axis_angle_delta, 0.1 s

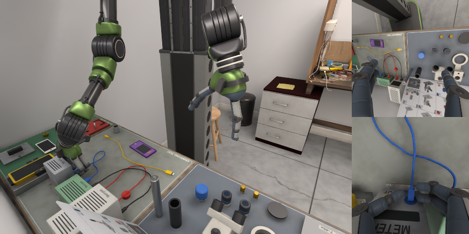R 469 -212 33, 0 -2 -100, 4 100 -2, 20, tips 0 -19 130, 12 18 130, -12 18 130. L 330 281 299, -5 -30 -95, 31 90 -30, 126, tips 0 75 145, 12 -74 147, -12 -74 147. Base. Camera 797 415 569, -77 -42 -48, -45 89 -5

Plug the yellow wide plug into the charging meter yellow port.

right position: -0.4 0.3 1.3; rotation: -0.02 0.05 1.00 0.5; gripper: 2.0; thumb: 0.0 0.0 0.0; index: 0.0 0.1 0.0; middle: 0.0 0.0 0.0
left position: 0.0 0.0 0.0; rotation: 0.38 -0.92 -0.01 0.1
base: 0.0 0.0 0.0
